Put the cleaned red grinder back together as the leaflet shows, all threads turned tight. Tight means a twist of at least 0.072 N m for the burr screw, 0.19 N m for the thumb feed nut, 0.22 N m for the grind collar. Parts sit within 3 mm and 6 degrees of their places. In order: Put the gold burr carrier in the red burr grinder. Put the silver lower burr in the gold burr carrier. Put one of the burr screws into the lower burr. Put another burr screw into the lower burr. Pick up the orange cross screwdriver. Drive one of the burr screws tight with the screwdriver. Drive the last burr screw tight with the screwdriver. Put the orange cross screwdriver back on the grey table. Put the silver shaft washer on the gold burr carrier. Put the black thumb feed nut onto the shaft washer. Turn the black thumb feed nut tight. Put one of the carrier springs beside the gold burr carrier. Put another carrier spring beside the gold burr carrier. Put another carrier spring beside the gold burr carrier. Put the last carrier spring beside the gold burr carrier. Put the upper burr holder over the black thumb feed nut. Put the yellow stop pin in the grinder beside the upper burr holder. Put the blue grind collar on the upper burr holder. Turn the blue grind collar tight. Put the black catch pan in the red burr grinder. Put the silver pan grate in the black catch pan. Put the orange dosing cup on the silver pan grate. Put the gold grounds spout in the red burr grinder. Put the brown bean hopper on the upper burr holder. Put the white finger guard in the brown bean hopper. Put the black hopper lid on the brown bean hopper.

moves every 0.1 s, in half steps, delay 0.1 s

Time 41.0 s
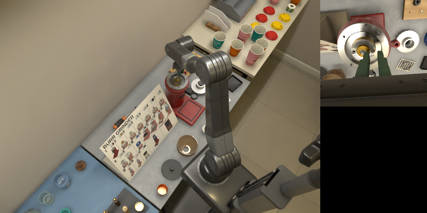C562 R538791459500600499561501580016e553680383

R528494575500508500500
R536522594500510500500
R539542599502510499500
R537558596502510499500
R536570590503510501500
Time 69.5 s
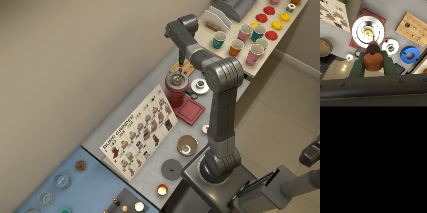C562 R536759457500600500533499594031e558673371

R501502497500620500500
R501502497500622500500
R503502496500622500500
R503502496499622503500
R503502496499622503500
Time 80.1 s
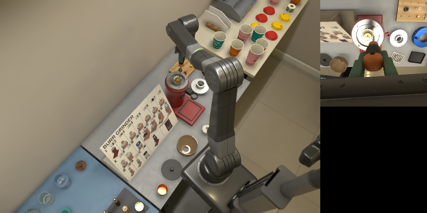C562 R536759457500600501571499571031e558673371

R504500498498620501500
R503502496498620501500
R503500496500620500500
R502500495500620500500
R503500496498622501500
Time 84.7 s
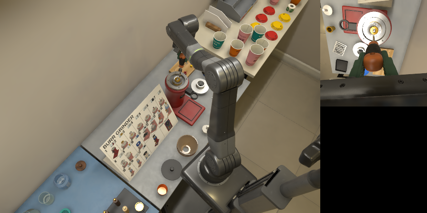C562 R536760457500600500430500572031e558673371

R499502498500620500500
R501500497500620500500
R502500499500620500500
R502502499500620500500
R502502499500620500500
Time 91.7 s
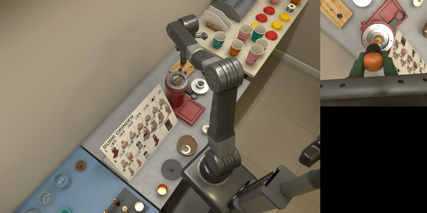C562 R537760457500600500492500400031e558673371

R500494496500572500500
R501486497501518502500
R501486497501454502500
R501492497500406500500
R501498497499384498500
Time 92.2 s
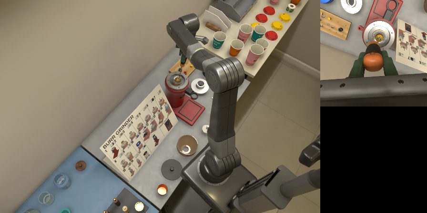C562 R537758457500600500506500400031e558673370

R500498500500380500500
R500498500500380500500
R499498498500380500500
R498498496500380500500
R498498496500380500500
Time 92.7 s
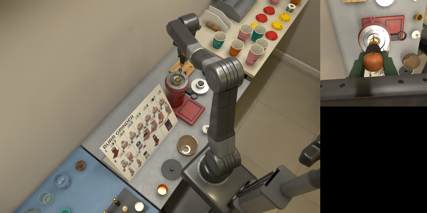C562 R536758457500600500596500471031e558673371

R501498497499380498500
R501498497499380498500
R498498496500380500500
R498498496500380500500
R500496496500380500500
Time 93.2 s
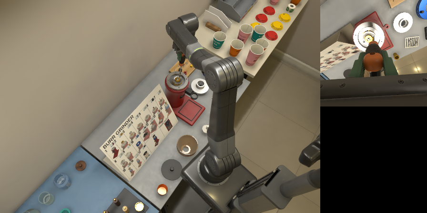C562 R536758457500600500569500573031e558673371

R500498496500380500500
R500498496500380500500
R502498495500380500500
R502498495500378500500
R503498496500378500500
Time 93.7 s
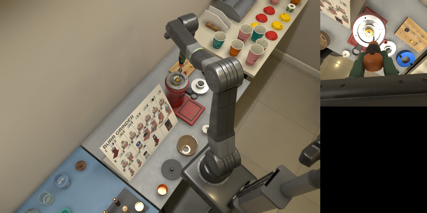C562 R536758457500600500464500593031e558673371

R501496497500380500500
R501496497501380502500
R503498496501380502500
R503498496500388500500
R503498496500430500500
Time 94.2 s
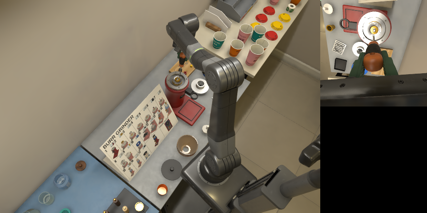C562 R536758457500600500401500516031e558673370

R501498497500474500500
hold
hold
R500506496
R500512496500506500500
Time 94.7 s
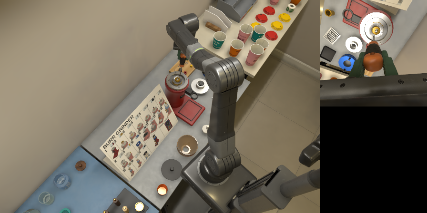C562 R537759456500600500401500512031e558673371

R501510497500542500500
R499502498500582500500
R499500498500602500500
R499502498502606499500
R499502498502606499500
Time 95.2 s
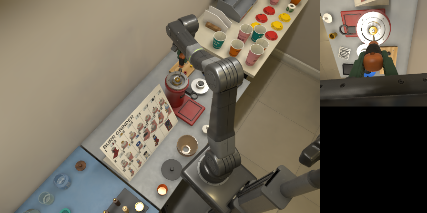C562 R536760457500600500438500579031e558673371

R501500497500606500500
R502500499500606500500
R502502499500606500500
R501502497500606500500
R501500497500604500500
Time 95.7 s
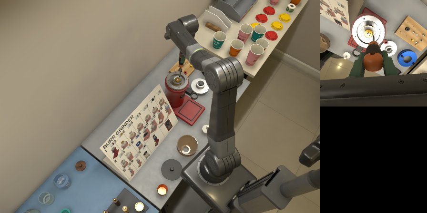C562 R536760457500600500522500598031e558673371

R501500497500596500500
R502502499500586500500
R502502499500576500500
R501502497500568500500
R501500497500562500500
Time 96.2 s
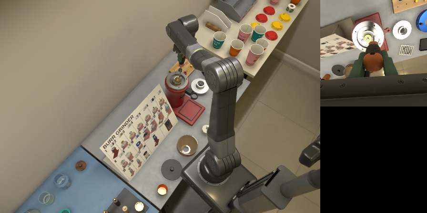C562 R536760457501600500587499550031e558673371

R501500497500554500500
R499500498501532502500
R499500498501512502500
hold
hold
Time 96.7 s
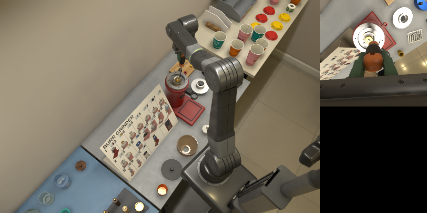C562 R536760457501600500595499532031e558673371

R501500497501528502500
R501500497501558502500
R502502499501570502500
R502502499501572502500
R501502497501572502500
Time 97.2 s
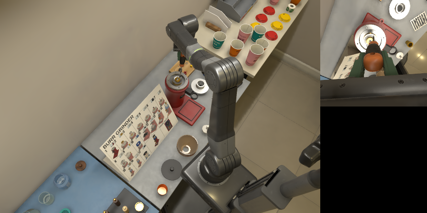C562 R537760457501600500598500480031e558673371

R499502498501568502500
R499502498501544502500
hold
R499502498501506502500
hold
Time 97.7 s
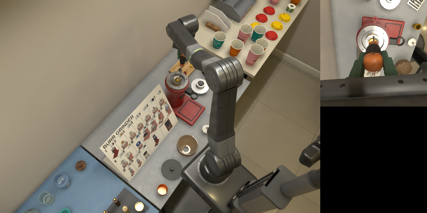C562 R537760457501600500590500457031e558673371

hold
R499492498
R499484498500494500500
R497472495500458500500
R494466489501418502500
R493476486500398500500
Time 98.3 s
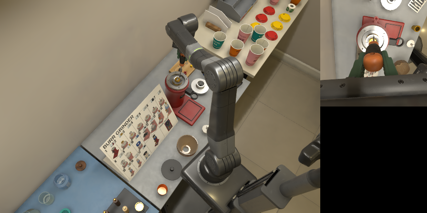C562 R536757457500600500597500476031e558672370

R491488487500394500500
R491492487499392498500
R493492486499392498500
R493494486500394500500
R493494488500394500500
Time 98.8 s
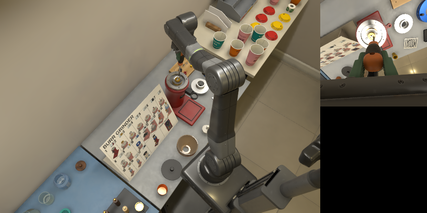C562 R534754454500600500566500575031e558671367

R493496488500394500500
R493496488500392500500
R493498486500392500500
R493498486500394500500
R493500488500394500500
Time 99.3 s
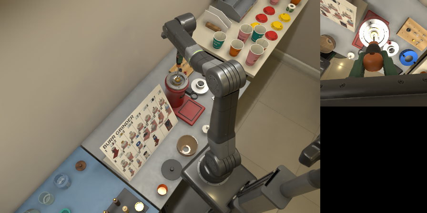C562 R532754451500600500483500599031e558671365

R495502487500392500500
R495502487500392500500
R495502487500394500500
R493504488500394500500
R494504489500400500500
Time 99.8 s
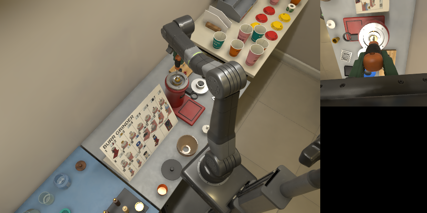C562 R530754448500600500409500540031e558670364

R498502492500436500500
R500498496
hold
hold
R501500497
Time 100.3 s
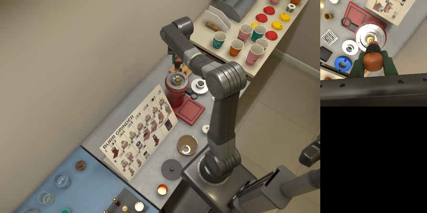C562 R529755447500600500400500503031e558670363

R501504497500498500500
R501506497
R501508497
R504508498
R504510498
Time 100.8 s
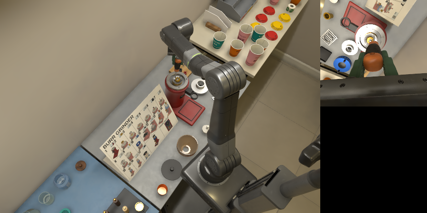C562 R530757447500600500400500503031e558670364

R501510497
R501508497
R501508497
R501506497
R501498497
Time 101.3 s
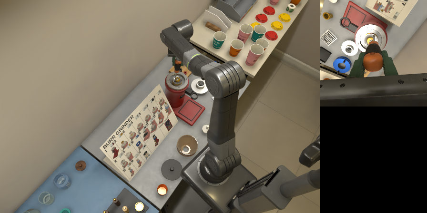C562 R530759447500600500400500503031e558670364

hold
hold
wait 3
R499502498
R499504498501508502500
R499504498501550502500
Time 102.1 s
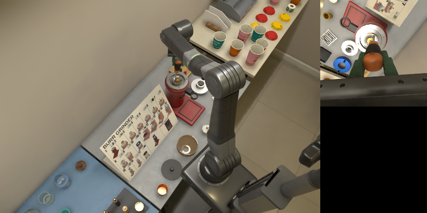C562 R530759447500600500400500509031e558670364

R499504498501594502500
R499504498500616500500
R499504498500622500500
R499504498500622500500
R499504498500622500500
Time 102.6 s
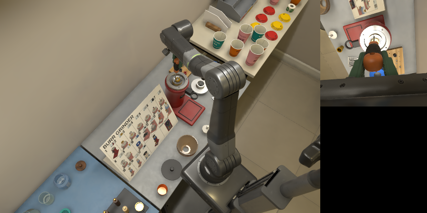C562 R529759447500600500449500586031e558670364

R499504498500622500500
R499504498500622500500
R500502500500622500500
R500502500500622500500
R500502500500622500500
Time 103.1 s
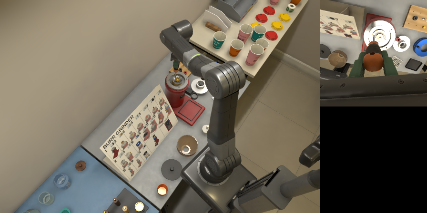C562 R529759448500600500555500583031e557671364

R502502499500622500500
R502502499501622502500
R502502499501622502500
R502502499500620500500
R502502499498620501500
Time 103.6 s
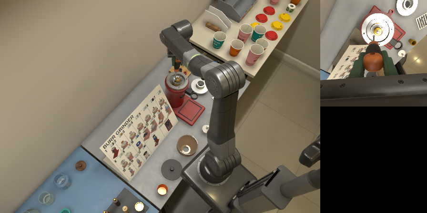C562 R529759448500600500597500477031e557671365

R504502498501622502500
R503502496501622502500
R501502497501622502500
R501502497498622501500
R501502497499622503500
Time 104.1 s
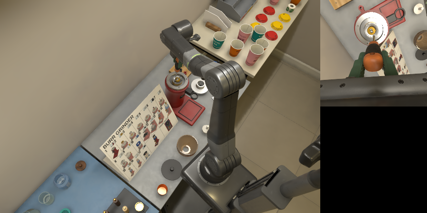C562 R530759448500600500522500402031e557671365

R503500496501614502500
R500494496501572502500
R499488498500518500500
R499488498500456500500
R499494498500408500500
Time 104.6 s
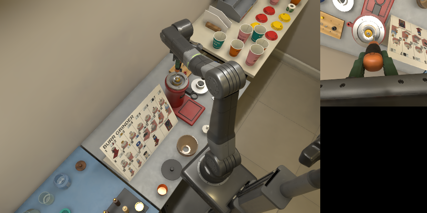C562 R530758448500600500503500400031e558670364

R499496498500384500500
R499498498500380500500
R501498497500380500500
R501498497500380500500
R499498498500380500500
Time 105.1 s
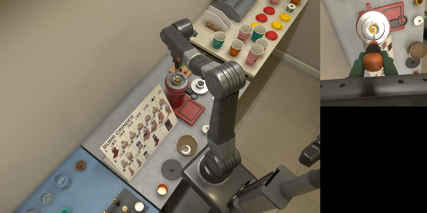C562 R529758448500600500585500448031e558670364

R499498498499380498500
R499498498499380498500
R500498496500380500500
R500498496500380500500
R500498496500380500500
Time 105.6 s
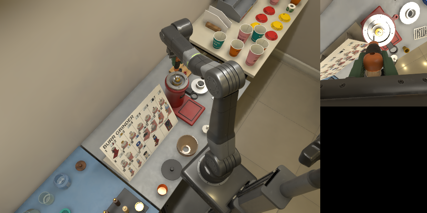C562 R529758448500600500585500553031e557670364

R500498496500380500500
R503498496500380500500
R503498496500378500500
R503498496500378500500
R502498495500380500500
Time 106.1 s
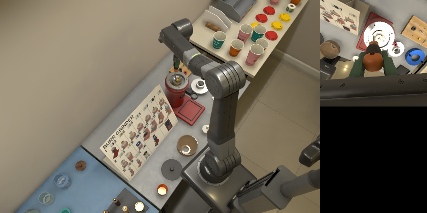C562 R529758448500600500478500598031e558670364

R503498496502380499500
R501498497502380499500
R501498497500380500500
R504498498500380500500
R504498498500388500500
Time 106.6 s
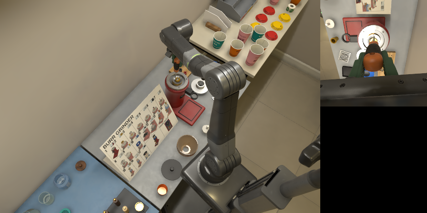C562 R529758447500600500406500534031e558670364

R503498496500428500500
hold
R501498497500496500500
hold
R501500497
R501506497
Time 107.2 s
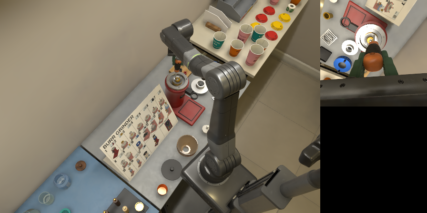C562 R530758447500600500400500503031e558670364

R501512497500508500500
R499508498500548500500
R499504498501594502500
R499502498501616502500
R499502498501622502500
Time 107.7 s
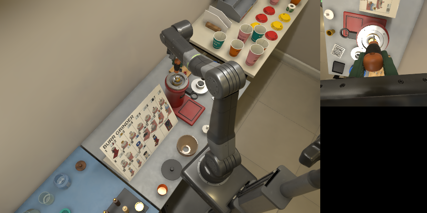C562 R530759447500600500417500556031e558670364

R497502499500622500500
R497502499500622500500
R500502500500622500500
R500502500501622502500
R500502500500622500500
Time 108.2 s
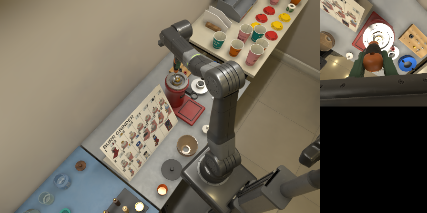C562 R529759448500600500525500597031e557671365

R500502500500620500500
R502502499500620500500
R502502499501622502500
R502502499500622500500
R502502499500622500500
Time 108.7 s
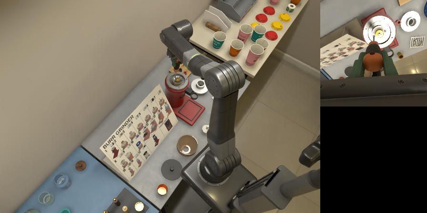C562 R529759448500600500595500532031e557671365

R501502497500622500500
R501502497500622500500
R501502497500622500500
R503502496501622502500
R503502496501622502500
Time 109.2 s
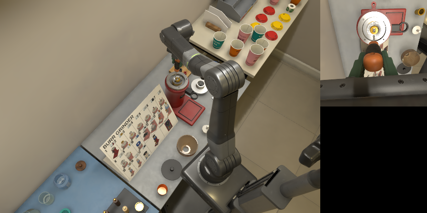C562 R530759448500600500570500429031e557671365

R503502496501622502500
R501502497500622500500
R501500497500614500500
R501494497500572500500
R501488497501520502500
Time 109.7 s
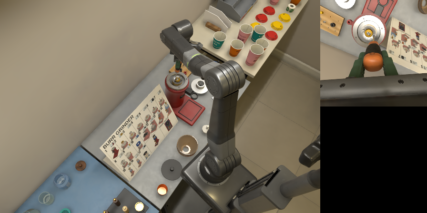C562 R530759448500600500481500402031e557671365

R501488497501456502500
R501492497500406500500
R499496498499384498500
R497498499500380500500
R499498498500380500500
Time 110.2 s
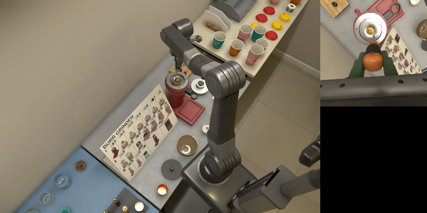C562 R529758448500600500564500423031e558671364

R501498497500380500500
R498498496500380500500
R498498496500380500500
R499498498500380500500
R501498497500380500500
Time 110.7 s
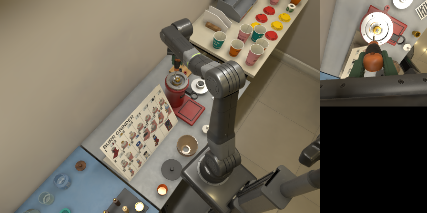C562 R529758448500600500599500512031e557671365

R500498496500380500500
R500498496500380500500
R500498496502380499500
R503498496502380499500
R502498495500380500500
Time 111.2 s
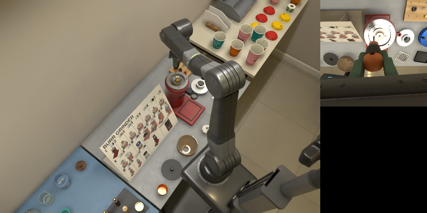C562 R529758448500600500533500594031e558670364

R503498496500380500500
R503498496500378500500
R503498496500378500500
R503498496500380500500
R501498497502380499500
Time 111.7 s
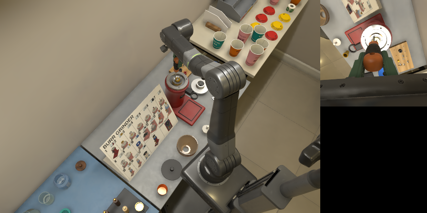C562 R529758447500600500430500571031e558670364

R501498497502380499500
R503498496500388500500
R504498498500430500500
R502498499500474500500
hold
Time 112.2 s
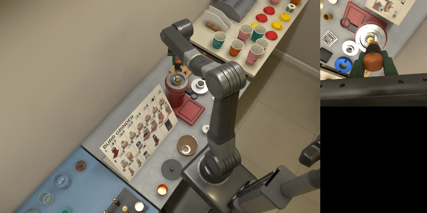C562 R530758448500600500400500503031e558670364

hold
R501506497500500500500
R501514497500508500500
R501510497500548500500
R498504496501594502500
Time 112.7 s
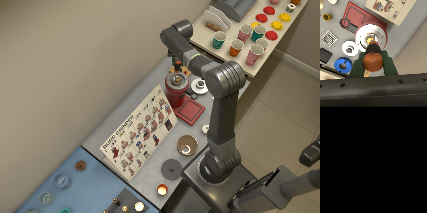C562 R530759447500600500404500527031e557670364

R498502496501616502500
R499502498500620500500
R497502499500622500500
R499502498500622500500
R499502498501622502500
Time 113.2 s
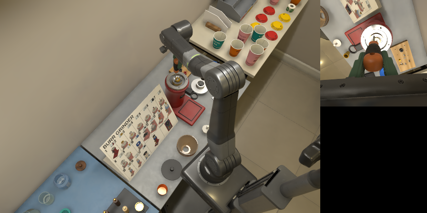C562 R529759447501600500470500595031e557671364

R500502500501622502500
R500502500501622502500
R500502500501622502500
R500502500501622502500
R500502500500622500500
